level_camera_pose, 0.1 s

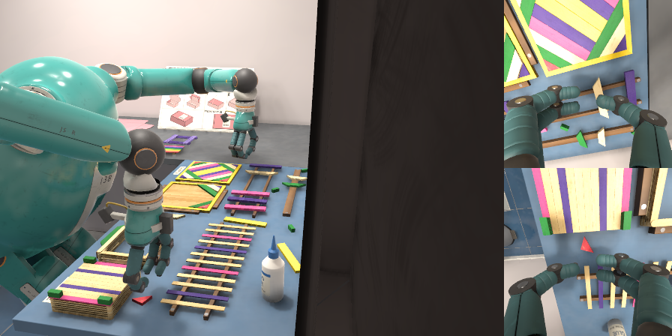R -178 426 595, -4 100 1, 21 0 98, 21, tips 0 -20 129, 12 18 131, -12 18 131. L -20 403 1204, 0 100 0, 50 0 87, 21, tips 0 20 130, 12 -18 131, -12 -18 130. Base. Camera 1272, 0 34 94, 100 0 0
R456606399496600501521500598021t500500500i500500500m500500500 L495601551500600500550500587021t500500500i500500500m500500500 B500500500

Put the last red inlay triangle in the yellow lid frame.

R456610399496600501502500600021 L506600561500600500542500591020
